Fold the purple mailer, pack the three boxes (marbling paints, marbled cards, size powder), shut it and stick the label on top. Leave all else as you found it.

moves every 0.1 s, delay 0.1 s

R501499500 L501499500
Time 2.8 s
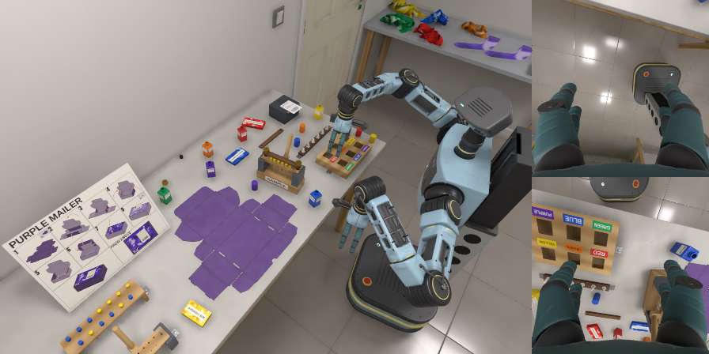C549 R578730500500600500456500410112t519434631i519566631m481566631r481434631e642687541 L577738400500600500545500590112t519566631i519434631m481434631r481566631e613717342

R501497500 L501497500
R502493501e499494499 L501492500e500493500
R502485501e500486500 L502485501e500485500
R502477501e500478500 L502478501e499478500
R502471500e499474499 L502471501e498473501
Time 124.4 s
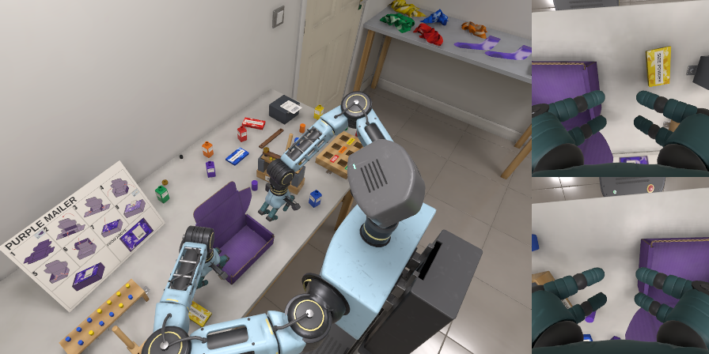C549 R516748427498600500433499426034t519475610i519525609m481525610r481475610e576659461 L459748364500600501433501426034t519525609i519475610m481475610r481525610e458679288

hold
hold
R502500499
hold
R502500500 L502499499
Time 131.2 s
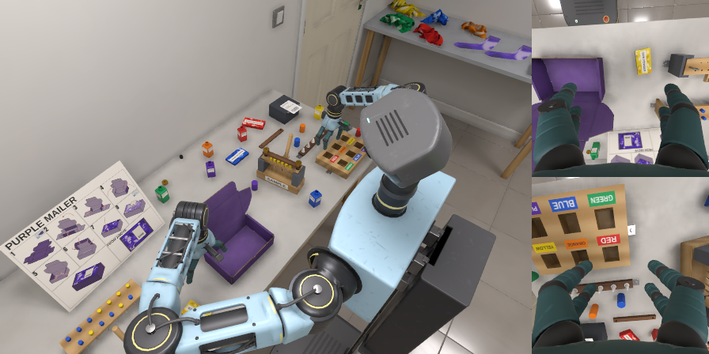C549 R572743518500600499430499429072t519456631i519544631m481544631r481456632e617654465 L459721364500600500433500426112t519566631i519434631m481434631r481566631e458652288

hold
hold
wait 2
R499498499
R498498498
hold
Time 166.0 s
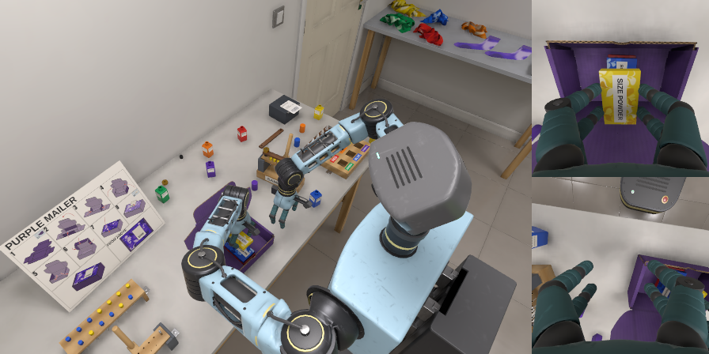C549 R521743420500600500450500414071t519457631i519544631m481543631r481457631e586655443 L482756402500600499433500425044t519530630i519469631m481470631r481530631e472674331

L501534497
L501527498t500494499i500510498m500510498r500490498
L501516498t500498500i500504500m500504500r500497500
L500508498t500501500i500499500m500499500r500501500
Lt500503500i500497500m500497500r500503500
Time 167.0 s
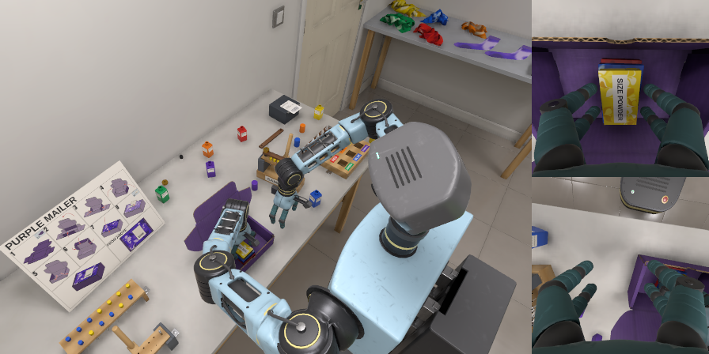C549 R521743420500600500450500414071t519457631i519544631m481543631r481457631e586655443 L482767401500600500433500425061t519539631i519461631m481462631r481538631e476680332

hold
hold
R488476503497487508500t500512500i500488500m500488500r500512500 L498472495501501500500e485483493
R476454507493473517500 L496445490502502500500t500495500i500506500m500506500r500494500e470467482
R465438511491463523500t500511500i500488500m500489500r500511500 L490427478504505500500t500499500i500502500m500502500r500498500
R460438513490459525500t500503499i500495499m500495499r500505499 L484426466505509500500t500495499i500508499m500508499r500492499
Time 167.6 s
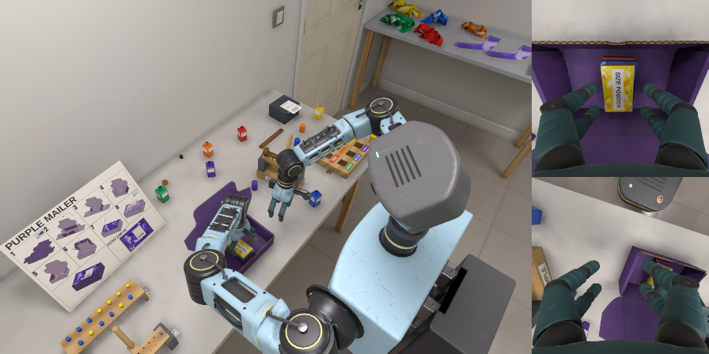C549 R514732422486599492473488405049t519468631i519533631m481533631r481467631e592651444 L480753399500600502432502427056t519536632i519464631m481464631r481536631e468672327

R451446516490458526500t500502500i500497500m500497500r500503500 L477432457507513499500t500495500i500505500m500505500r500495500
R443456518490458527500t500503500i500495499m500495499r500505499 L471440455509517499500t500495500i500505500m500505500r500495500
R435466521490459527500t500500501i500499500m500499500r500501500 L464455461513524498500t500495500i500505500m500505500r500495500
R432473522490460527500t500500501 L458469470517530498500t500498500
R439481519490463525500t500499500 L456483480519533499500t500494499i500509499m500509499r500491499
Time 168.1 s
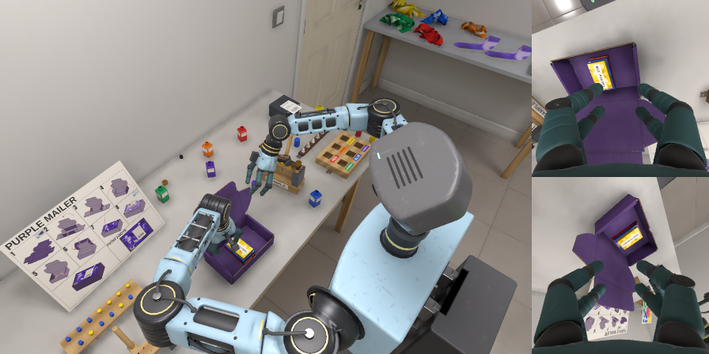C549 R489713430465585461539476411044t519470631i519529631m481529631r481471631e584656443 L468730384504598519414513450043t519530631i519471631m481471631r481529631e454661299

R450487515491466523500 L456493487519533499500t500497500i500503500m500503500r500497500
R464492509493472519500 L456498492520533499500t500499500i500499500m500499500r500501500
R480496504495483513500 L453499493522537499500m500497500
L451500495524540499500i500498500m500498500r500502500
L452500499526542500500
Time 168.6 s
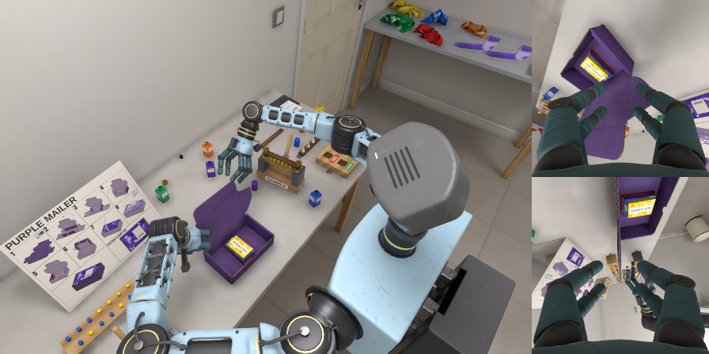C549 R474709435464572440573482434044t519469631i519530631m481530631r481470631e563662433 L448728380524588540403523506039t519527631i519472631m481472631r481527631e454665285

L460500504525539500500e504519524
L473499508521532500500e504514532
L483499509515524500500
R502500499 L490499508512518500500
L492498508510516501500
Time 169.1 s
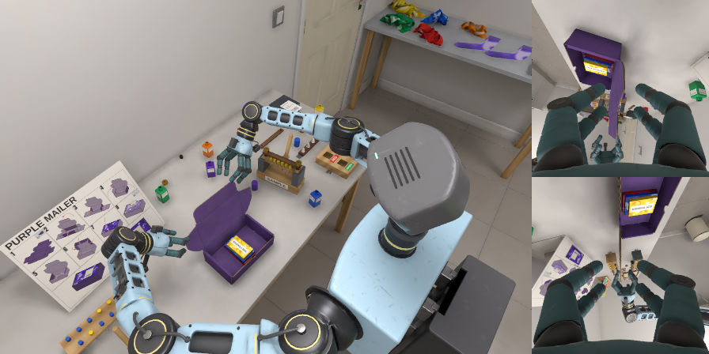C549 R474709435464572440573482434044t519469631i519530631m481530631r481470631e563662433 L436728383546575548417516554039t519528631i519472631m481472631r481528631e455671296

L495498506508513501500e512518533
L498499503e511519524
hold
L501501498500500500500
L501500498
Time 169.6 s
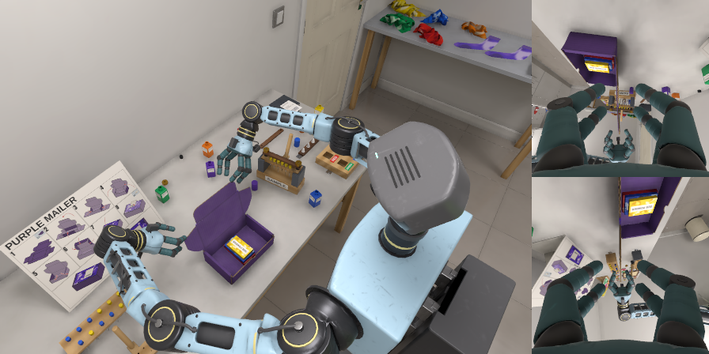C549 R474709435464572440573482434044t519469631i519530631m481530631r481470631e563662433 L434728385551571548424512564039t519528631i519472631m481472631r481528631e459676303

hold
hold
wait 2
R503499498 L503498499
L504498499
hold
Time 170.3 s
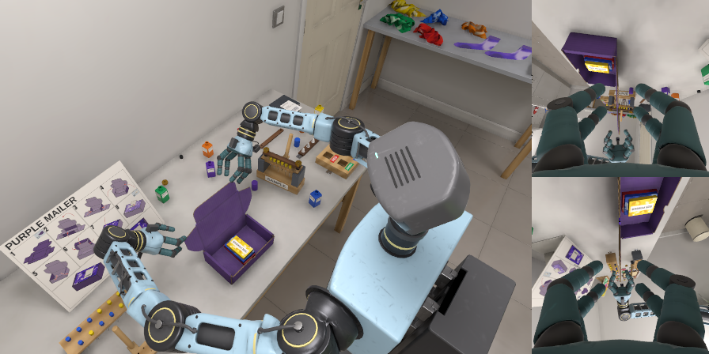C549 R474709435464572440573482434044t519469631i519530631m481530631r481470631e564662433 L434728385551572548424512564039t519528631i519472631m481472631r481528631e459676303

hold
R502499499
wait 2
R496510490t500505500i500495500m500495500r500505500
R491521481500500499500
R486530474t500505500e483510485
R486531473i500497500m500497500r500504500
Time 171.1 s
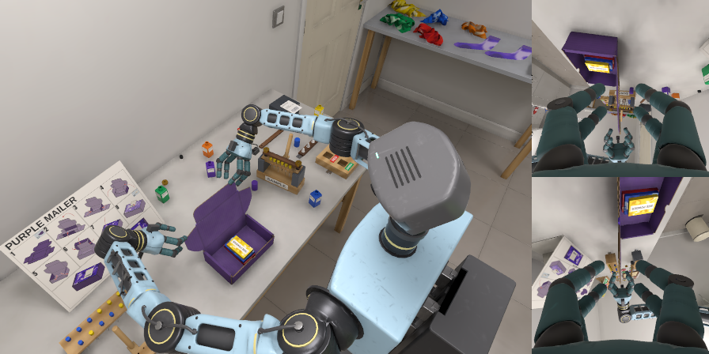C549 R472713431464572440573482434037t519474631i519526631m481526631r481474631e561665431 L435728385551572548424512564039t519528631i519472631m481472631r481528631e459677303

R490521481t500506499i500491498m500491498r500509498
R496510490t500502500i500497500m500497500r500503500
R501503496t500499500i500501500m500501500r500499500
Rt500504501i500497501m500497501r500503501
hold
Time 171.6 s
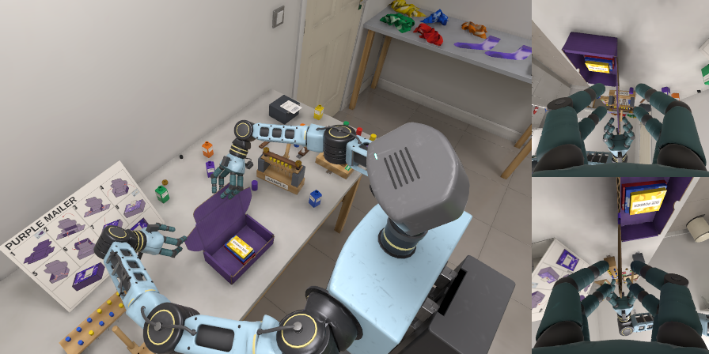C549 R468720425464572440573482434029t519477631i519522630m481522631r481478631e558667429 L434728385551571548424512564039t519528631i519472631m481472631r481528631e459677303

Rt500505500
Rt500506500i500495500m500495500r500505500
Rt500506500i500495500m500495500r500505500
Rt500506500i500495500m500495500r500505500
Rt500506500i500495500m500495500r500505500
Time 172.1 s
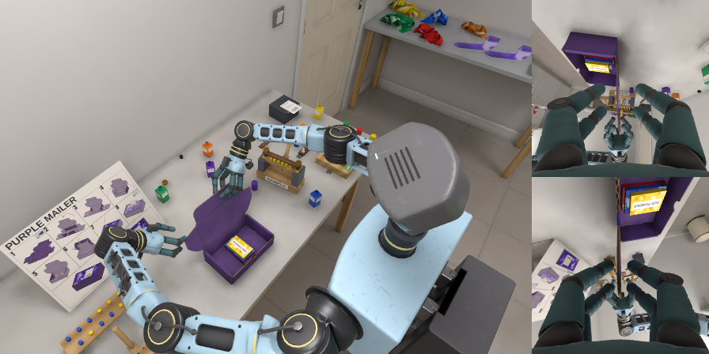C549 R468721425464572440573482434013t519486631i519515631m481515631r481485631e558667429 L434728385551571548424512564039t519528631i519472631m481472631r481528631e459677303

Rt500506500i500495500m500495500r500505500
Rt500506500i500495500m500495500r500505500
Rt500506500i500495500m500495500r500505500
Rt500501500i500495500m500497500r500505500
Rt500502499i500499500r500501500
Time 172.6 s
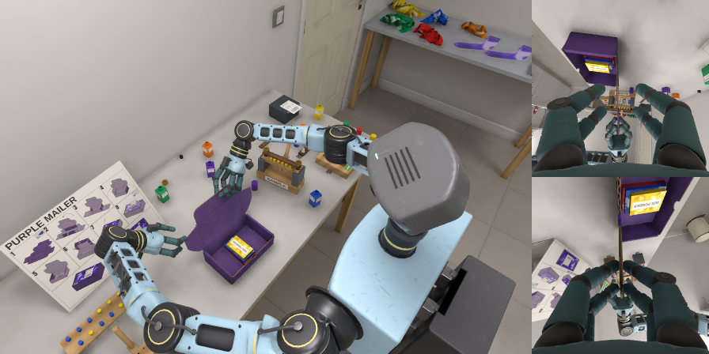C549 R469720425464572440573482434000t519493632i519509631m481510632r481492631e559667429 L434728385551571548424512564039t519528631i519472631m481472631r481528631e459677303

R502499499t500506497i500494497m500493497r500505498
Rt500509496i500490495m500489495r500509495
Rt500511495i500487493m500486493r500512494
Ri500488494
Rr500510495
R504499498504500504500t500509496m500488494
R507499495512500513500
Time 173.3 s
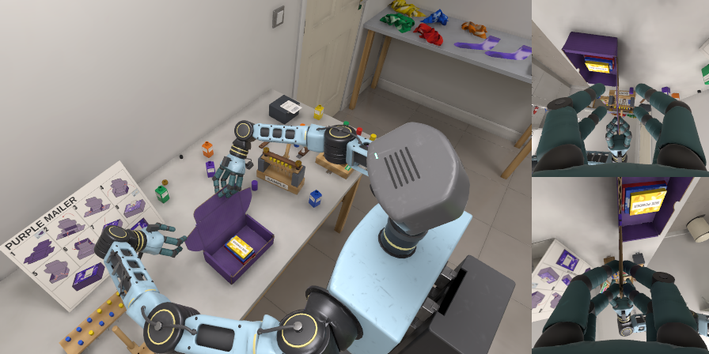C549 R468721425464572440573482434000t519494631i519508631m481508631r481494630e559667429 L434728385551571548424512564039t519528631i519472631m481472631r481528631e459677303

R511499492520500521500
R515500489526500529500
R517502487528500532500e560498524 L502499500
R517504487526500531500m500491496r500512494e550496517
R516506488524499528500e537494511
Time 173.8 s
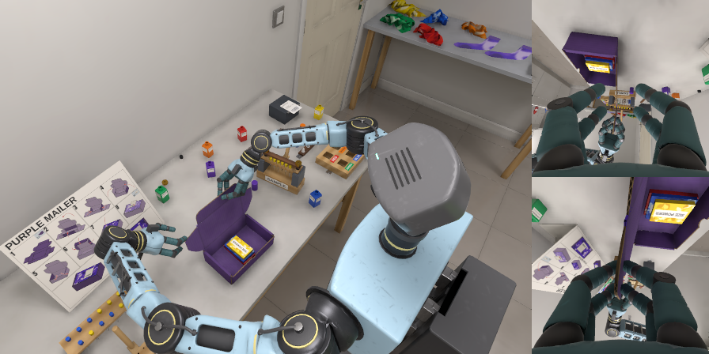C549 R472720422439571465571529435000t519495631i519509631m481505630r481491631e583665441 L434728385551571548424512564039t519528631i519472631m481472631r481528631e459676303

R514507490522499525500e526492507
R514509489521498523500i500486494m500495498r500515493e524506503
R513510487520498523500
R513511487520498523500
R512511489520499523500
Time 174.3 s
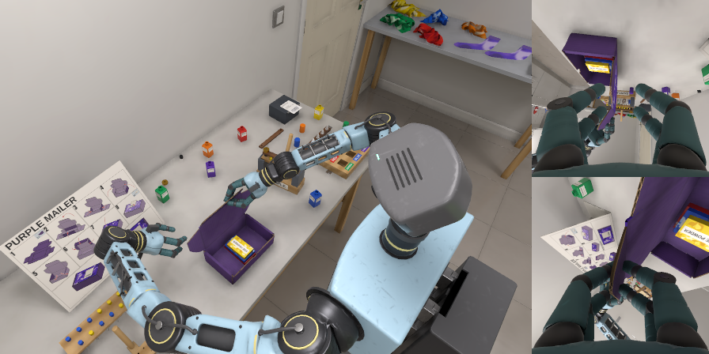C549 R477722418416552484553570452000t519495631i519509630m481504629r481490631e596672441 L434728385551571548424512564039t519528631i519472631m481472631r481528631e459677303

R510513491523500526500
R509515490526501530500e537581447
R510517490529501534500
R511519492532501535500
R515525497533502535500e507581364
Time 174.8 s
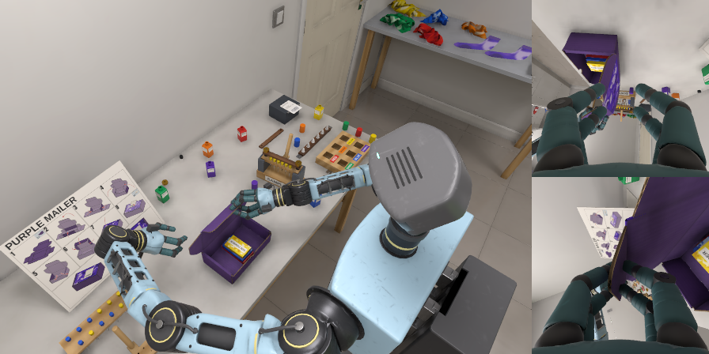C549 R479724412401515494516597483000t519495631i519510631m481504629r481490631e610706417 L434728385551572548424512564039t519528631i519472631m481472631r481528631e459676303

R517531500532504532500m500496498r500516493e484555375
R515530499529505531500e465529408
R509523498524504527500e459512447
R504516499518503521500i500484492m500495498
R502510500512502514500
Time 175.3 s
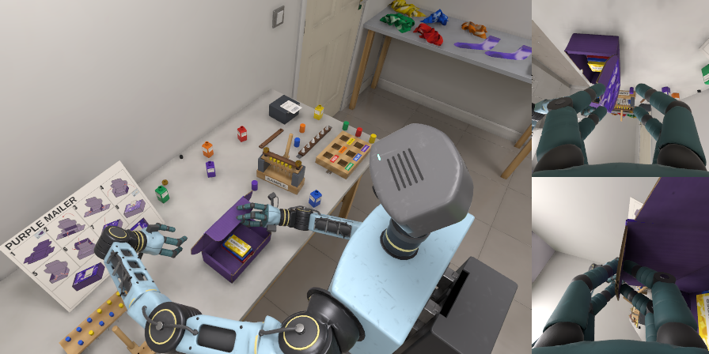C549 R483732411404473493472593525000t519495631i519509631m481506630r481491631e599721382 L434728384551571548424512564039t519528631i519472631m481472631r481528631e459676304

hold
R502503500503501503500
hold
hold
hold
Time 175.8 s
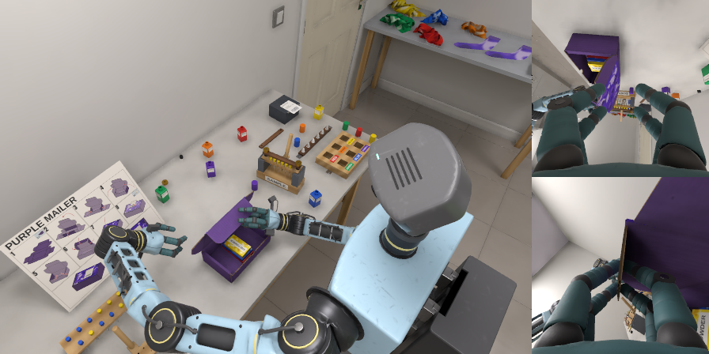C549 R484734411407464491463587533000t519495631i519509631m481506630r481491631e595721382 L434728385551571548424512564039t519528631i519472631m481472631r481528631e459677303

R500496502489501487500t500506497i500488495m500495498r500512495
R499489503478500474500t500502499i500495498m500498499r500504498
R497482503469500465500t500499500i500501500m500501500r500499500
R495477501466500463500
R495476503467501464500t500498500i500504500m500503500r500497500e516432634
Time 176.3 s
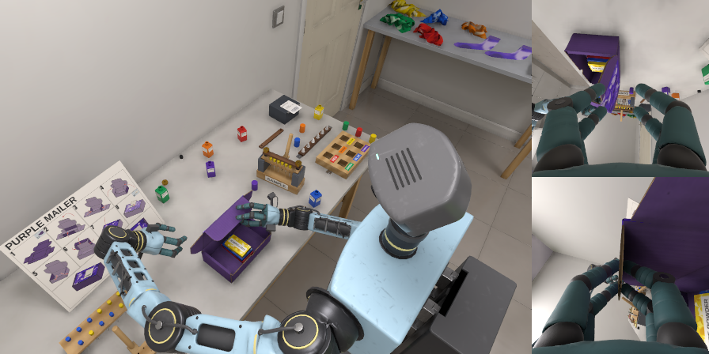C549 R482731412401486495485598514000t519493631i519509631m481507630r481490631e606720388 L434728385551571548424512564039t519528631i519472631m481472631r481528631e459677303

R499482509468502465500t500496500i500505500m500505500r500496500
R508490516473503466500t500492499i500505499m500507500r500495499
R518491517481502474500t500484499i500514499m500515500r500486499e492421563
R524486514488501482500t500487500i500510500m500513501r500488500e504441536
R526483509491500488500r500492500e510453522
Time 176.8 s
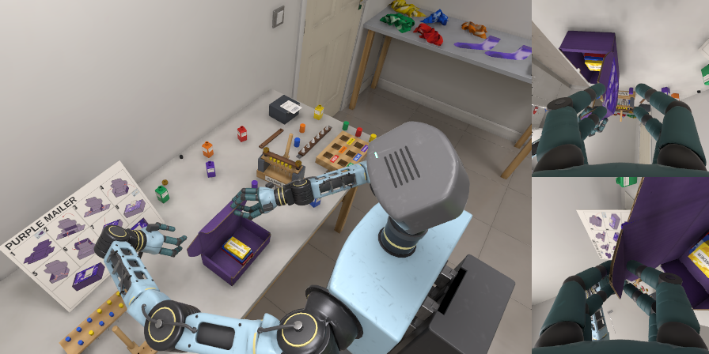C549 R483723416406533493533589469023t519481631i519521631m481517630r481480631e608684436 L434728385551572548424512564039t519528631i519472631m481472631r481528631e459677303

R524482507492499490500r500498500
R521484509491499490500
R517487510491499491500e502454513
R510491507e495461510
Re491468508
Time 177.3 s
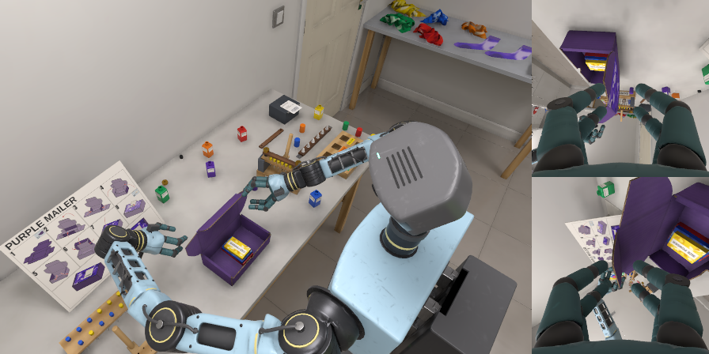C549 R492718419411544489545580459032t519476631i519524631m481524631r481475631e612669441 L434728385551572548424512564039t519528631i519472631m481472631r481528631e459676303

R501497500e487474506
Re487476505
Re485476504
Re484477503
Re485477503
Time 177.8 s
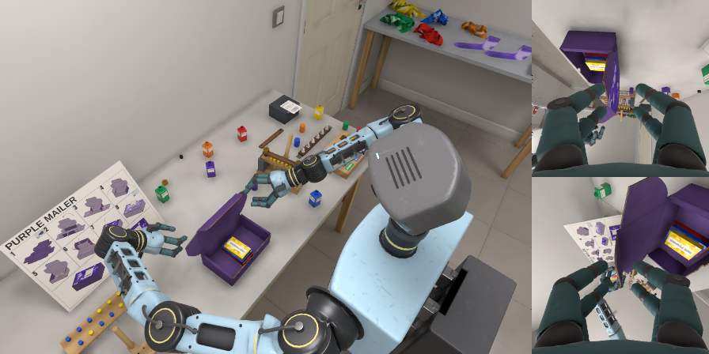C549 R493717420412546487547578458032t519476631i519524631m481524631r481475631e607656444 L434728385551572548424512564039t519528631i519472631m481472631r481528631e459677303

Re483476501 Le500498504
Re480474500
Rt500498500i500501500m500501500e478469499
R501500506495500495500t500496500i500503500m500504500r500497500
R503501517488500487500
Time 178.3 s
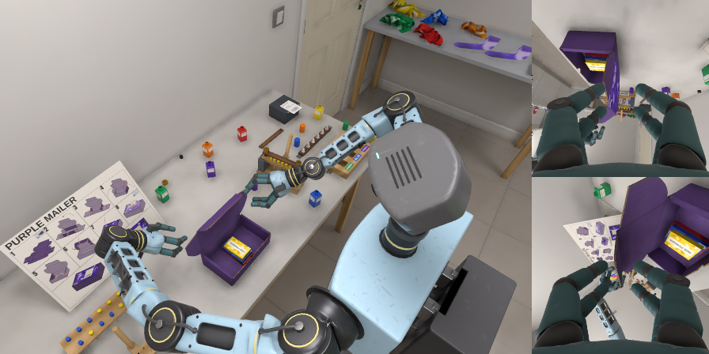C549 R493717420412546487547578458033t519475631i519525631m481524631r481475631e600645444 L434728385551572548424512564039t519528631i519472631m481472631r481528631e459676303

R503506531480500479500
R501512542475500472500e496515501
R499516549471500469500i500501500e481521501
R497517551470499468500
R496515545471499471500
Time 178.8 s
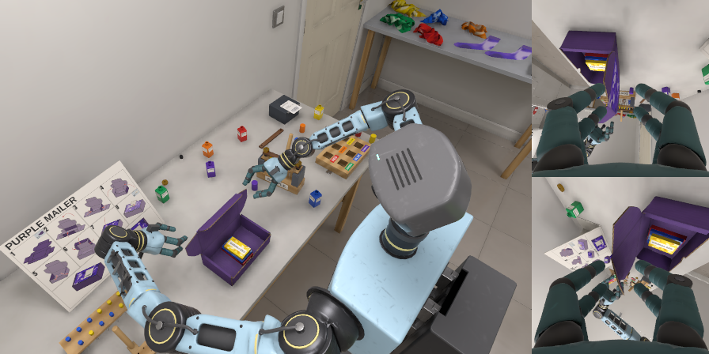C549 R493722436432566468568540438039t519472631i519527631m481528631r481472631e596650444 L435728385551572548424512563039t519528631i519472631m481472631r481528631e458677303

R497513538476499475500
R497511533480500478500
R499508526484500482500
R500504514490500489500
R501501505
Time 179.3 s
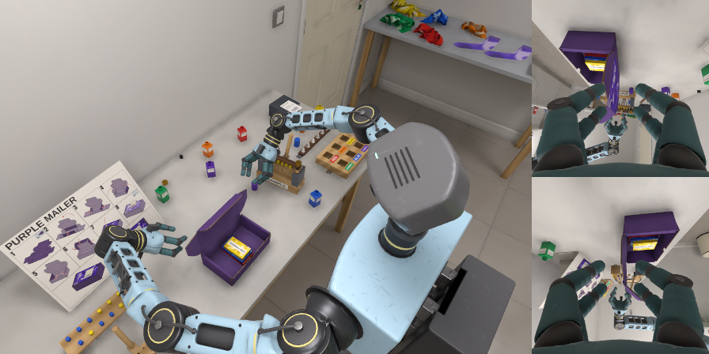C549 R492727450455571445574495433039t519472631i519528631m481528631r481472631e576659440 L434728385551572548424512563039t519528631i519472631m481472631r481528631e458677303

hold
hold
hold
R495506487502497503500 L511506493503497502500
R489513476504494505500t500505500i500495500m500495500r500505500 L520513489505495505500t500496500i500504500m500505500r500496500
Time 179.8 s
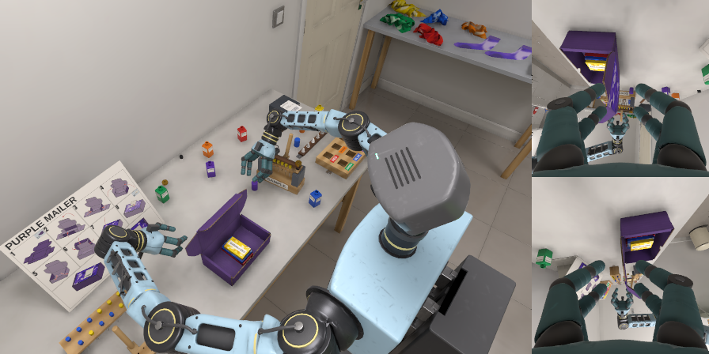C549 R492728452458570442574490434039t519472631i519528631m481528631r481472631e571662438 L435728385551572548424511563039t519528631i519472631m481472631r481528631e458677301

R486517470504493505500t500504499i500494499m500495499r500505499 L525517489506495505500t500497499m500504499
R487518471504495504500t500504500i500496500m500496500r500504500 L523517495505497504500t500496500m500504500
R488519476t500503499i500495499m500495499r500504499 L519519504t500497499i500504499m500504499r500496499
R489519482501499501500t500499500i500500501m500500501r500499500 L516519511t500501500i500500501m500499500r500500501
R493514489t500500501i500501500r500500501 L511514511t500498499i500505499m500504499r500495499
